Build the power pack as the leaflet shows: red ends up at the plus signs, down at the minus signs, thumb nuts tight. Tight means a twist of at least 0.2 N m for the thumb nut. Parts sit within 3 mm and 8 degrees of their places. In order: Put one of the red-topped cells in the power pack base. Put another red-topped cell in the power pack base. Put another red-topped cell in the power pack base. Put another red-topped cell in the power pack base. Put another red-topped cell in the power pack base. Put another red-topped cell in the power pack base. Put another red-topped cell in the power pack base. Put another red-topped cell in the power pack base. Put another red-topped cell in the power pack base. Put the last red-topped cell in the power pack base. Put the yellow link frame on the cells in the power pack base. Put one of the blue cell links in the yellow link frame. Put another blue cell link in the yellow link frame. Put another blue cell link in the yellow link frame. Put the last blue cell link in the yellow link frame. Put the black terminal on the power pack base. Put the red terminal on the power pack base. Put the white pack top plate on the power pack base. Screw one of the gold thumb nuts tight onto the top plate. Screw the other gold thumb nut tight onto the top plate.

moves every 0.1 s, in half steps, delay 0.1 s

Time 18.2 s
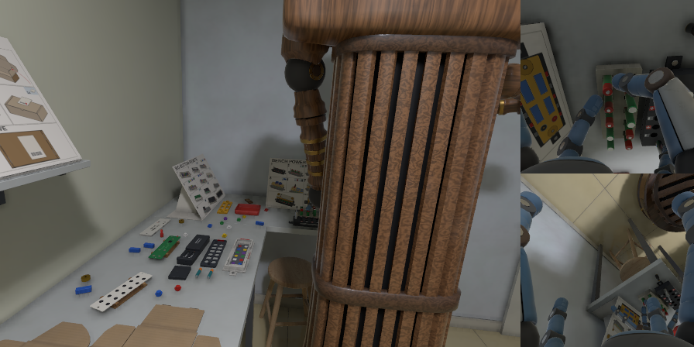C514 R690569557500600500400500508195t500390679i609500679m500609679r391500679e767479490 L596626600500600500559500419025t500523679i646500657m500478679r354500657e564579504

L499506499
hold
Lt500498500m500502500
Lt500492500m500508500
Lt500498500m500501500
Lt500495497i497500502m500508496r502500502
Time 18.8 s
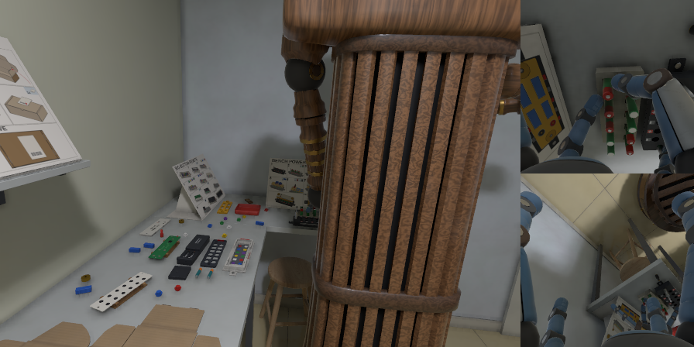C514 R690569557500600500400500508195t500390679i609500679m500609679r391500679e767479490 L596628600500600500559500419020t500520679i646500657m500480679r354500657e564579504

Lt500496500i501500500m500504500r501500500
Lt500497501i501500499m500503501
Lt500501500m500499500
L497500497t500497496i496500504m500507494r499500499
Lt500492494i493500506m500514491r502500501
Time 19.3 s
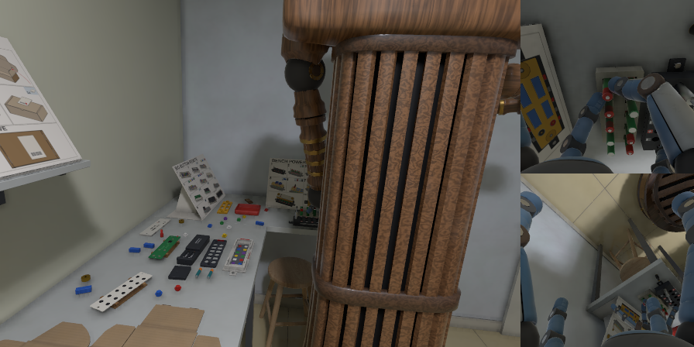C514 R690569557500600500400500508195t500390679i609500679m500609679r391500679e767479490 L596627600500600500559500419012t500516679i646500658m500484679r359500662e564579504

Lt500491495i492500506m500513492r505500504
Li492500506r506500504
Li492500506r504500503
Li492500505r502500501
L499498499i492500505
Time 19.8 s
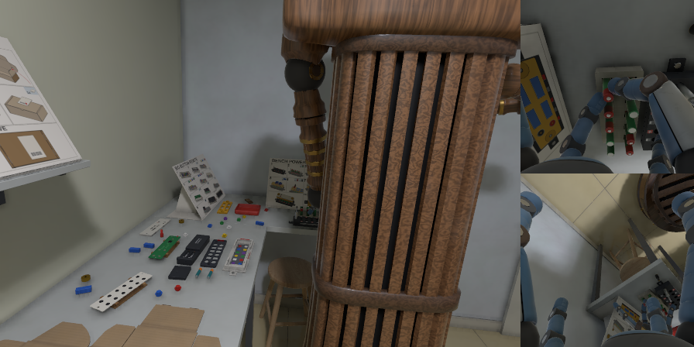C514 R690569557500600500400500508195t500390679i609500679m500609679r391500679e767479490 L596628600500600500559500419009t500515677i635500666m500486676r371500671e563580503

L499494499i492500505r499500500
L499478499i492500505
L497460497t500491495i491500505
L498442496i493500504r501500500
L497432494i495500502r504500502
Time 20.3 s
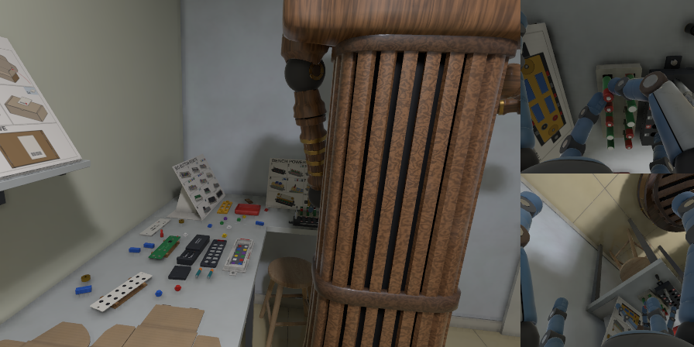C514 R690569557500600500400500508195t500390679i609500679m500609679r391500679e767479490 L596623600500600500559500419009t500515677i622500674m500486676r371500671e564579504

L494448492i497500501r505500503e534488501
L492474485i498500501r506500503e549488482
L492488479499502501500e550488472
L491490478e547488472
L491490478i499500500r504500501e544488475
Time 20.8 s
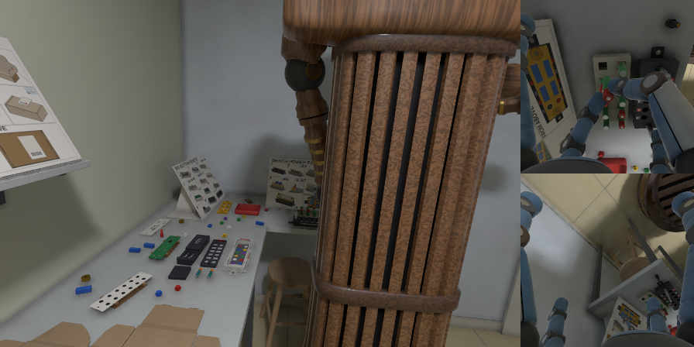C514 R690569557500600500400500508195t500390679i609500679m500609679r391500679e767479490 L594612598501600500558500419009t500515677i617500677m500486676r379500675e572577501

L491490478e540488477
L489490476m500512494r504500502e536488476
L483492463500502500500e528492463
L475496444e522496447
L472498436499502501500e517496440
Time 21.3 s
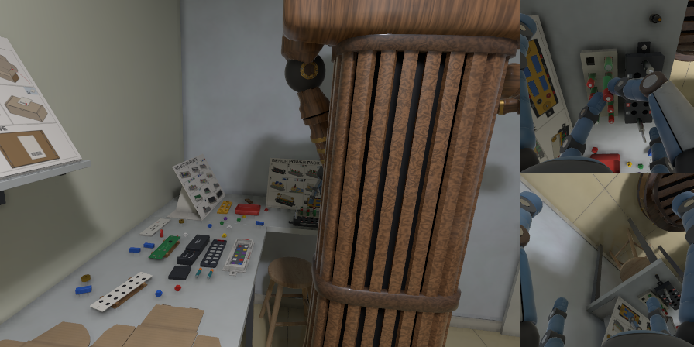C514 R690569557500600500400500508195t500390679i609500679m500609679r391500679e766479490 L591610591501600501558500418009t500515677i615500677m500486677r384500677e581575493

L472508433e517494437
L472520436499502501500e523490434
L475532447e537480439
L483542463e552470452
L491542478497500503500e548470471
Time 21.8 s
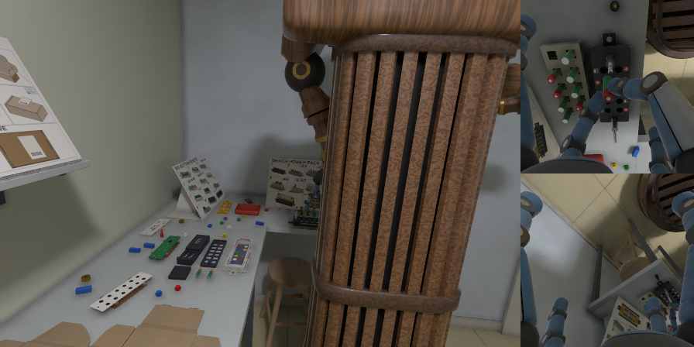C514 R690569556500600500400500508195t500390679i609500679m500609679r391500679e767479490 L584614575501600501556500417009t500515677i615500677m500486677r385500677e586573474

L495532487e532480489
L497518494e517490496
L497506497
L499500499
hold
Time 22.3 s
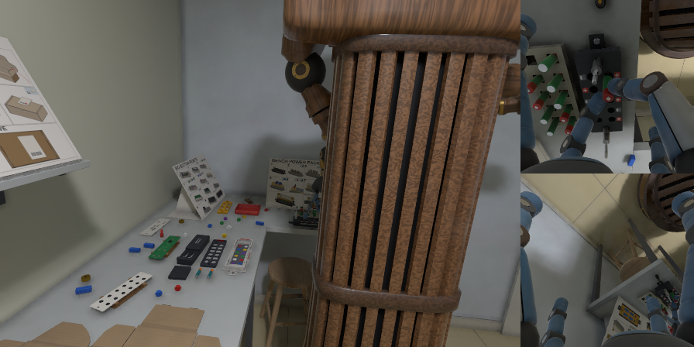C514 R690569557500600500400500508195t500390679i609500679m500609679r391500679e766479490 L583621572500600500556500417009t500515677i615500677m500486677r385500677e594568469

hold
hold
hold
L501500499499500501500e513492504
L503500497497500503500e524486506
L504498498499500504500e526484505
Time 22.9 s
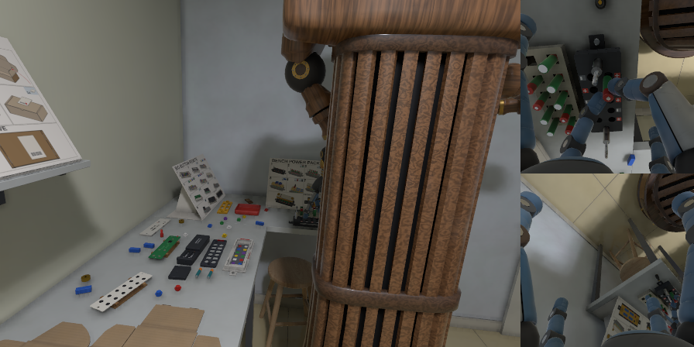C514 R690569557500600500400500508195t500390679i609500679m500609679r391500679e766479490 L584621572499600499556500417009t500515677i615500677m500486677r385500677e594568469

L504500498499502504500e524484503
L500504497e524484503
R497498497 L497508497e523486502
L499508499e520486502
L500508497e520484502
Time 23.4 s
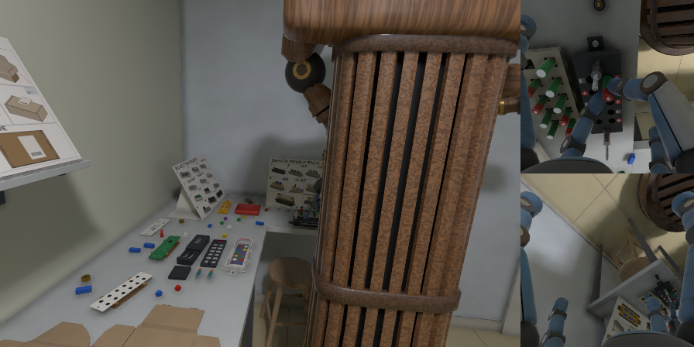C514 R690569557500600500400500508195t500390679i609500679m500609679r391500679e766479490 L584623571497600498555500417009t500515677i615500677m500486677r385500677e601564470

L499508499e520484502
L499498499e499502501
hold
Lm500513492
hold
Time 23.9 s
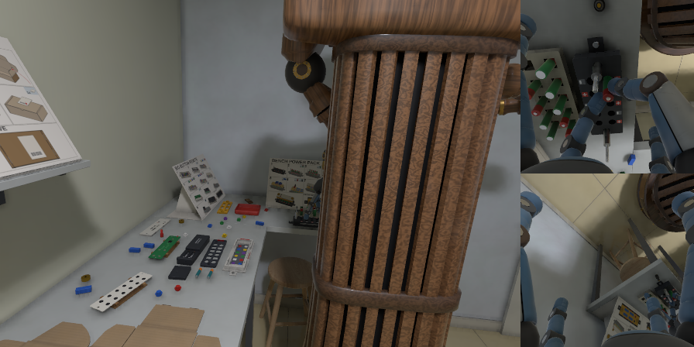C514 R690569557500600500400500508195t500390679i609500679m500609679r391500679e766479490 L585623572497600498555500417009t500515677i615500677m500486677r385500677e603562470

hold
hold
L497494497e513490504
L497488497e520484505
Le516488504
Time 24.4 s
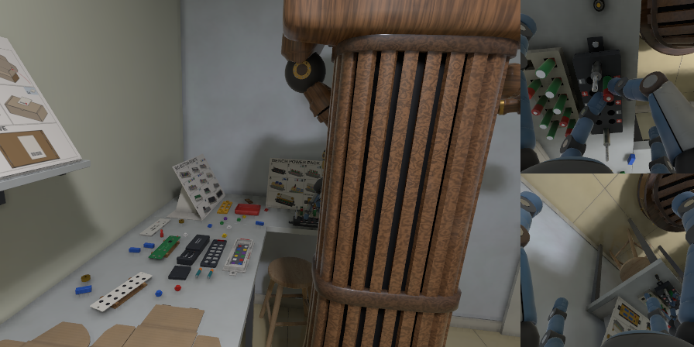C514 R690569557500600500400500508195t500390679i609500679m500609679r391500679e767479490 L584622571497600498555500417009t500515677i615500677m500486677r385500677e604562470

L499496499
hold
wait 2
L497504497e509494502
L497508497e516486504
L499508499e520484505
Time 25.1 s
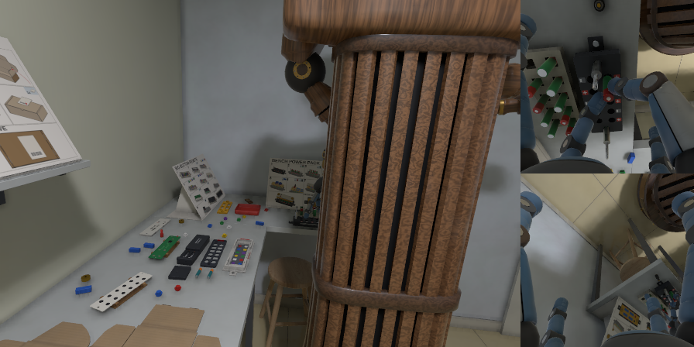C514 R690569557500600500400500508195t500390679i609500679m500609679r391500679e766479490 L584622571497600498555500417009t500515677i615500677m500486677r385500677e606560471

L499508499e520484505
L499508499e520484505
L499508499e520482505
L499508499e519482506
L499508499e519482506
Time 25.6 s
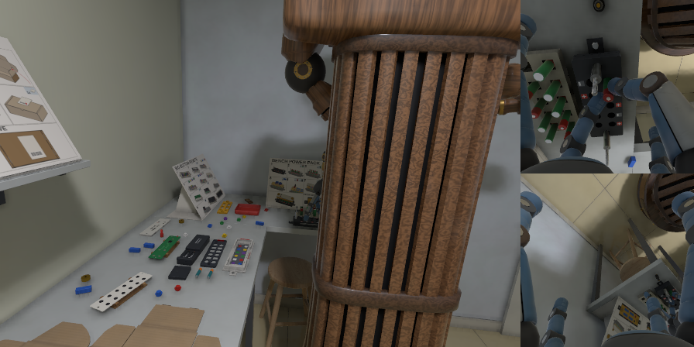C514 R690569557500600500400500508195t500390679i609500679m500609679r391500679e766479490 L584625571497600498555500417009t500515677i615500677m500486677r385500677e612555472

L499508499e519482506
L499508499e519484506
hold
hold
hold
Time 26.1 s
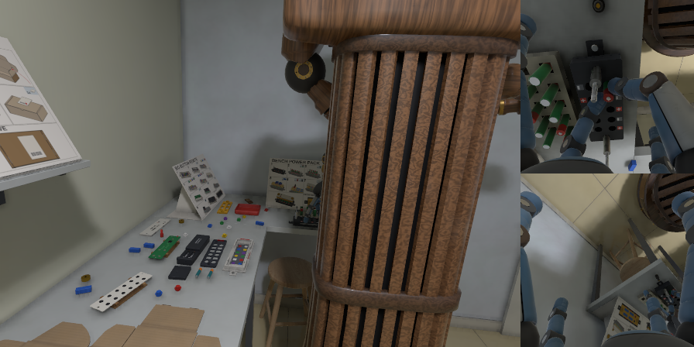C514 R690569557500600500400500508195t500390679i609500679m500609679r391500679e766479490 L584627571497600498555500417009t500515677i615500677m500486677r385500677e616551473

L499500499500498500500t500495498m500506497e510490504
Lt500499500m500501500e517480508
L499498499t500501500m500499500e520478508
Lt500502499m500499499e517482508
Lt500502499m500498499
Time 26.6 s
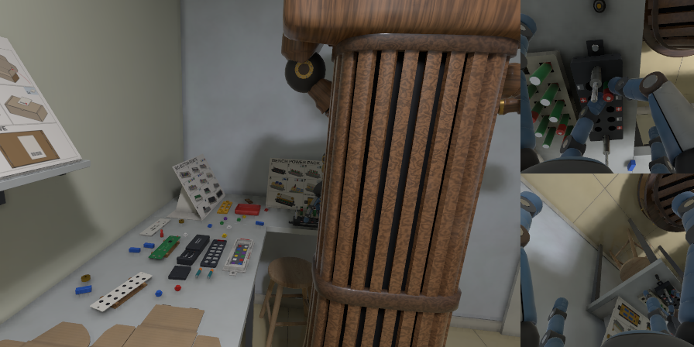C514 R690569557500600500400500508195t500390679i609500679m500609679r391500679e766479490 L585627571497600498556500417011t500516678i615500677m500485677r385500677e619548474

L497496497
L497480497m500499500
L499460499t500501501i514500493m500498501r486500493
L500438503500502500500t500502502i517500491m500497502r481500489
L503428508500504500500t500504502i517500490m500495502r483500490
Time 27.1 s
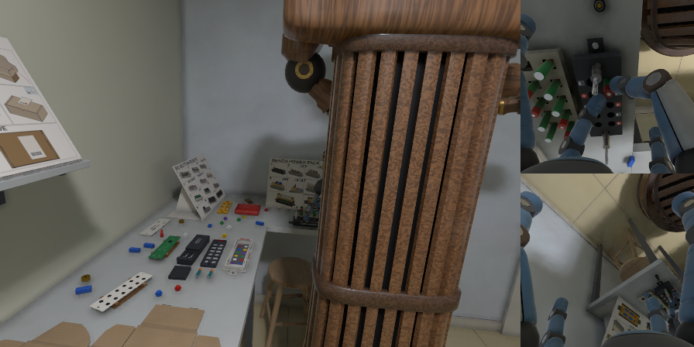C514 R690569557500600500400500508195t500390679i609500679m500609679r391500679e766479490 L584623571497600498556500417015t500518677i619500676m500483676r381500676e621546475

L509440519501506499500i516500489r485500490
L516460533500510497500i513500490m500497501r488500490
L523482551500518497500t500501500i509500493r491500493
L527496563501522499500i505500496
L528506558503520497500r497500498
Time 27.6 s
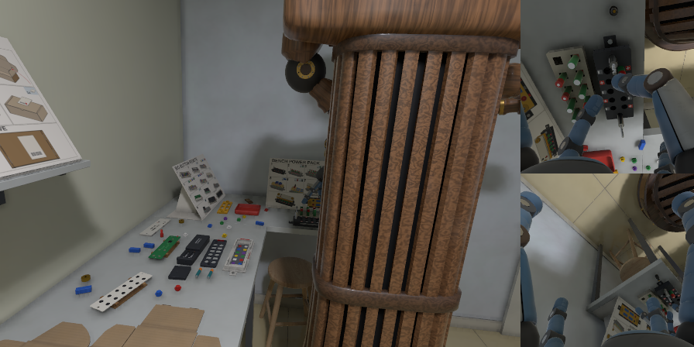C514 R690569556500600500400500508195t500390679i609500679m500609679r391500679e766479490 L589610579498600499548500412024t500522679i643500660m500478679r357500660e623543482

L525516547501516496500
L517534532501512496500
L508548518e491510513
L502544507r499500499e494508503
L499530499
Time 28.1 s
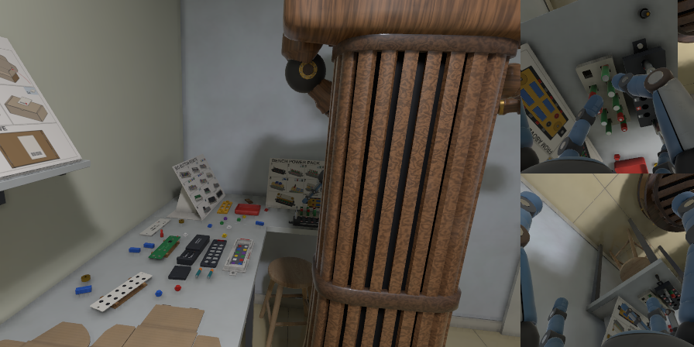C514 R690569557500600500400500508195t500390679i609500679m500609679r391500679e767479490 L594617591500600499536499407025t500522679i646500658m500478679r355500659e621546491

L497514497503502500500r498500498
hold
hold
hold
L501512499
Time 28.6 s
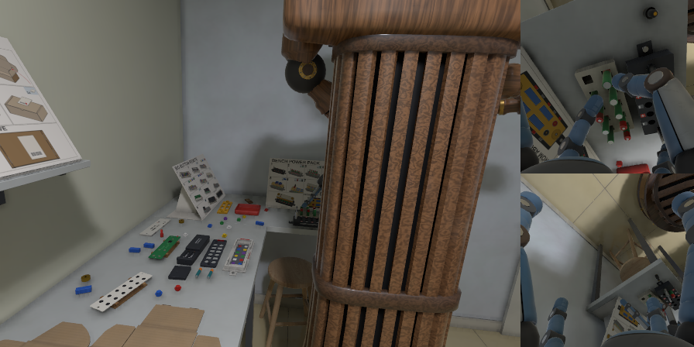C514 R690569556500600500400500508195t500390679i609500679m500609679r391500679e767479490 L594621591500600500535500406025t500522679i646500658m500478679r356500659e620547490

L501524499
L500526497
L497520497
L497512497
hold
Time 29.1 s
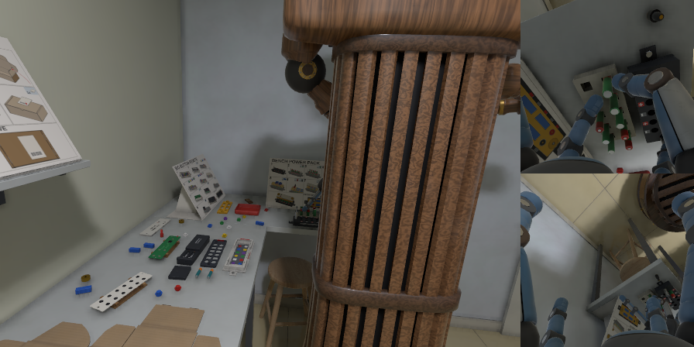C514 R690569557500600500400500508195t500390679i609500679m500609679r391500679e767479490 L595626591500600500535500406025t500522679i646500658m500478679r356500659e618549490

L499500499
Lt500497500m500503500r498500498
Lt500492500m500505500
Lt500495500
Lt500495500m500505500
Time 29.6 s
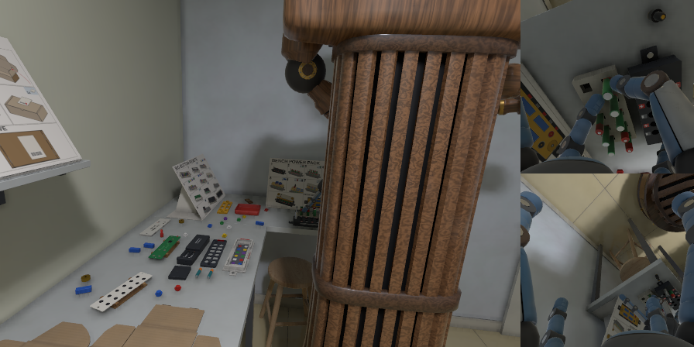C514 R690569557500600500400500508195t500390679i609500679m500609679r391500679e767479490 L595627591500600500535500406016t500517679i646500658m500481679r357500660e618549490

Lt500496500m500505500
Lt500499499m500502499
Lt500495497i499500501m500508495r499500499
Lt500491494i495500505m500514491r503500502
Lt500488493i491500508m500517490r507500505
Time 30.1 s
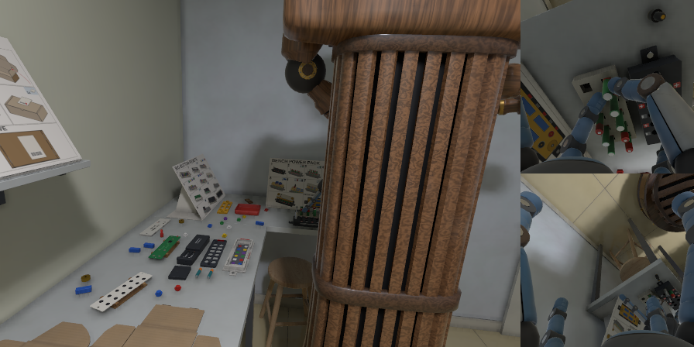C514 R690569557500600500400500508195t500390679i609500679m500609679r391500679e767479490 L595627591500600500535500406010t500515679i645500658m500485678r358500661e618549490

Li492500507m500515491r507500506
Li492500506r504500503
Li492500506r502500501
L497496497r503500502
L497480497i498500501r504500503
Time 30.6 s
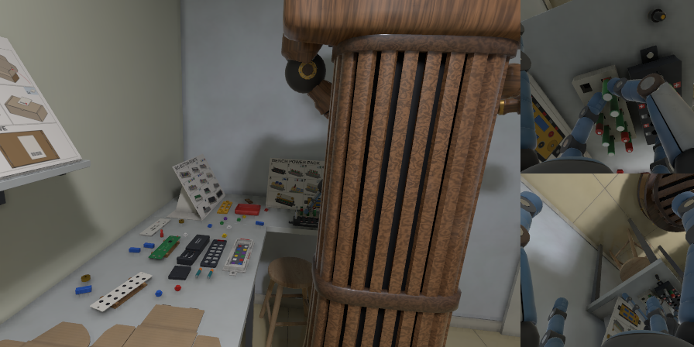C514 R690569557500600500400500508195t500390679i609500679m500609679r391500679e767479490 L595627591500600500535500406009t500514678i630500670m500485678r369500670e618549490

L499462499r505500503
L497450497r502500501
L490450491i497500502
L473460470i495500503r502500501
L454474450499502499500e499502469
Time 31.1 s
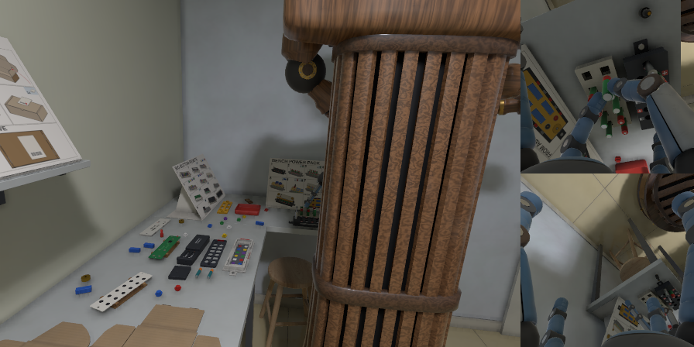C514 R690569557500600500400500508195t500390679i609500679m500609679r391500679e767479490 L593616590500600500535500406009t500514678i628500672m500485678r373500672e620547489

L442488436499504499500i498500501r504500502e491510459
L439500433500504500500i498500501r503500502e501498460
L447516443499504501500i498500501r503500502e514484472
R499498499 L460526455e509490481
L476530473i498500501r500500499
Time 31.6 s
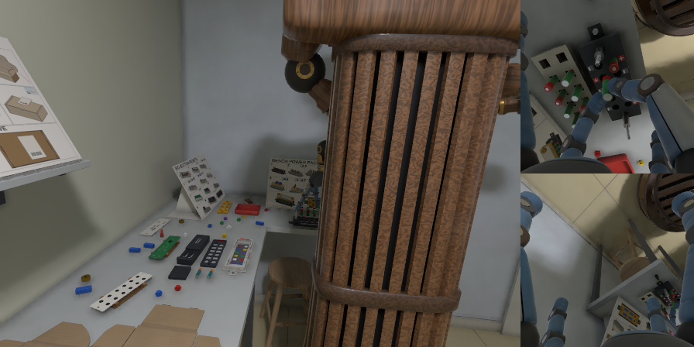C514 R690568556500600500400500508195t500390679i609500679m500609679r391500679e766479490 L580615575501600501532501405009t500514678i623500674m500485678r377500674e621546479

L488524489
L496514496i498500501r501500500
Lr505500502
hold
L499498499i499500500r505500502
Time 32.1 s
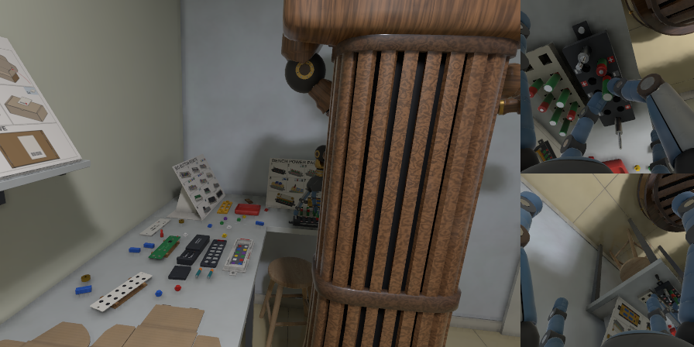C514 R690569557500600500400500508195t500390679i609500679m500609679r391500679e766479490 L577621572500600500532500405009t500514678i621500675m500485678r381500676e620547477

hold
Li498500500
L500500497i497500501
L500504497i496500502
L498508496
L497508497
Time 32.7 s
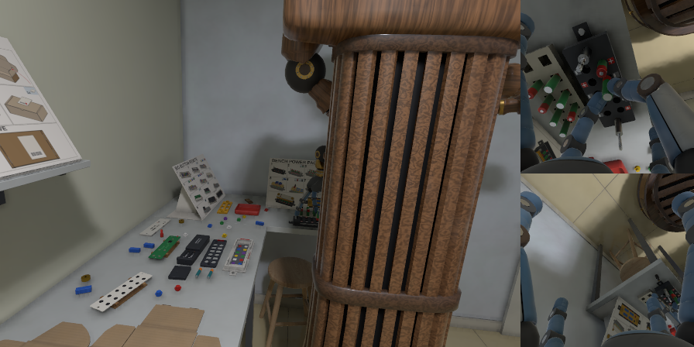C514 R690569557500600500400500508195t500390679i609500679m500609679r391500679e766479490 L578621572500600500532500405009t500514678i617500677m500485678r384500677e620547477

L499508499
L499508499
L499508499
L499508499
L497508497
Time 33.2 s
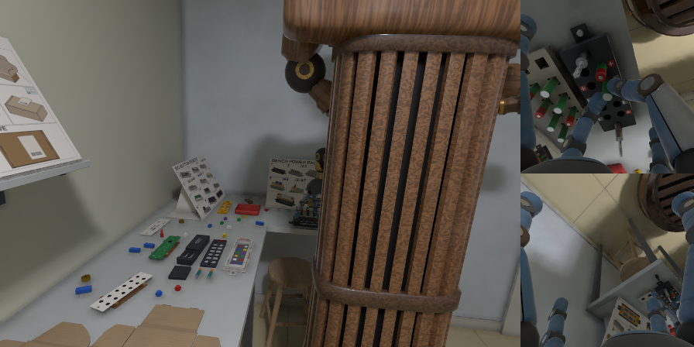C514 R690569557500600500400500508195t500390679i609500679m500609679r391500679e766479490 L578624572500600500532500405009t500514678i615500677m500485678r384500677e619548476

L497508497
L499508499
hold
hold
hold
Lt500494497m500508496
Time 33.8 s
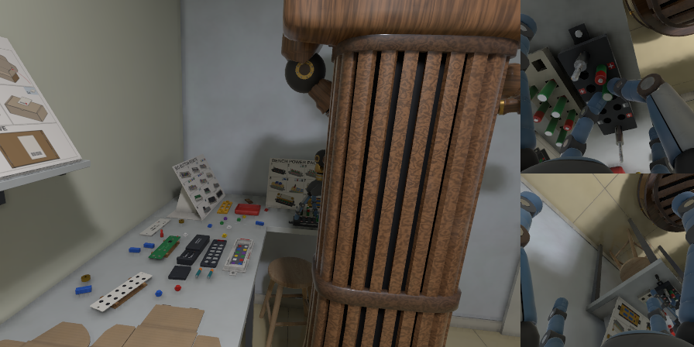C514 R690569557500600500400500508195t500390679i609500679m500609679r391500679e766479490 L578626572500600500532500405009t500514678i615500677m500485678r384500677e619548476

Lt500499500m500501500
Lt500501500m500499500
Lt500501499m500499499
Lt500502499m500499499
L497496497
L496482499m500499500
